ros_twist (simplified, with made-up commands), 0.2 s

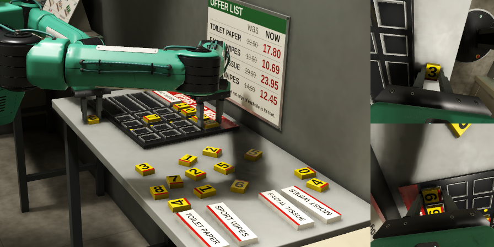R 654 -305 33, 0 0 -100, -96 27 0, 52. L 444 -9 18, 0 1 -100, -94 35 1, 33. Base. Camera -607 -1459 695, 66 66 -37, 71 -70 2

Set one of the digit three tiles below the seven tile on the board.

right_twist: {linear: {x: -0.002, y: -0.004, z: 0.069}, angular: {x: 0.00, y: 0.01, z: -0.04}}
right_gripper: {position: 0.052}
left_twist: {linear: {x: 0.001, y: 0.000, z: 0.078}, angular: {x: 0.01, y: 0.01, z: 0.04}}
left_gripper: {position: 0.024}
cmd_vel: {linear: {x: 0.000, y: 0.000}, angular: {z: 0.00}}
